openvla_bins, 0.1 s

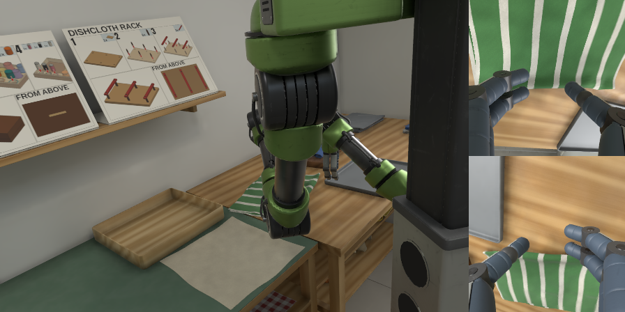R 325 47 1198, 21 84 50, -39 54 -74, 40, tips 0 -29 145, 12 28 147, -12 28 147. L 159 38 1280, 20 84 50, 41 -54 74, 41, tips 0 30 145, 12 -29 146, -12 -28 146. Base. Camera 635, -12 -93 -35

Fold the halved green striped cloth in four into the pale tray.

122 129 135 126 128 130 82 128 128 128 128 128 128 128 128 128 123 129 135 127 129 129 83 128 128 128 128 128 128 128 128 128 128 128 128
